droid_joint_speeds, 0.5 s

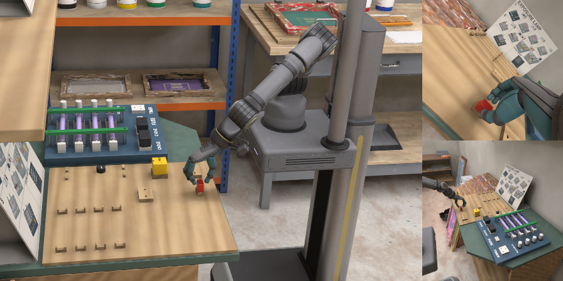R joints -102 41 -57 105 5 28 55, 392 343 54, 0 -1 -100, 100 0 0, 22, tips 13 23 104, 18 57 105, 3 59 105. Torso joints 524. Base. Camera 682 1840 969, -18 -87 -46, -98 18 5

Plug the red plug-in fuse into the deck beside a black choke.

[0.01, 0.01, 0.01, 0.01, 0.01, -0.02, 0.00, 0.64, -0.004, -0.037, 0.011, 0.000, 0.024, 0.007, -0.001, 0.009, 0.004, 0.000, 0.000, 0.000, 0.000]
